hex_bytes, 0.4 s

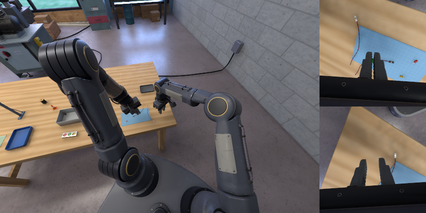R 14 643 445, 0 100 0, -66 0 -75, 22. L -144 644 431, 29 95 12, -85 31 -43, 3. Camera 1533, 0 80 60, 100 0 0

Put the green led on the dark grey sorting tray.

966503661800800800CBA42259C9196B97F5803FF2
